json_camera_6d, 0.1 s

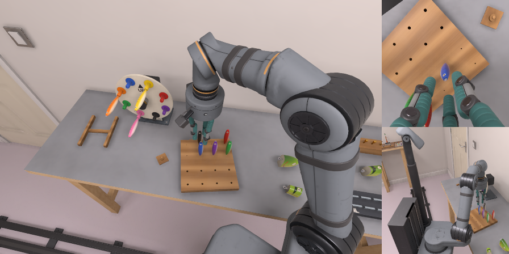R 36 32 627, 0 61 79, -100 1 -1, 29. Base. Camera 667, 0 -61 -79
{"arm": {"position": [0.036, 0.032, 0.627], "rotation": [0.012, 0.793, -0.609, -1.000, 0.010, -0.007], "gripper": 0.029}, "base": [0.000, 0.000, 0.000]}

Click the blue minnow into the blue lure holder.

{"arm": {"position": [0.036, 0.035, 0.631], "rotation": [0.012, 0.794, -0.608, -1.000, 0.010, -0.007], "gripper": 0.029}, "base": [0.000, 0.000, 0.000]}
